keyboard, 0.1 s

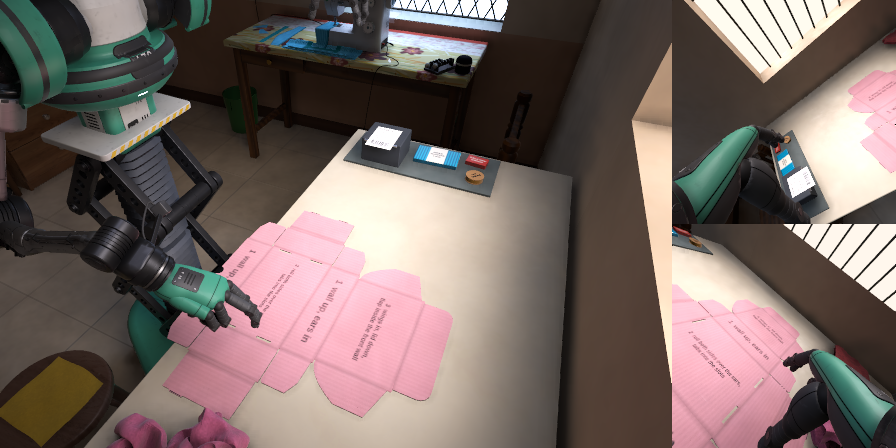R -196 595 435, 11 99 7, 98 -9 -17, 96, tips 15 -12 123, 24 105 124, 6 106 125, -10 40 66, -21 39 60. L 0 265 997, 0 100 0, -91 0 41, 96, tips 15 12 123, 23 -106 124, 6 -106 125, -10 -40 66, -21 -39 60. Base. Camera 697, 0 66 75, 100 0 0

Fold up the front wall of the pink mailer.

R> a9 f3 s4 k1
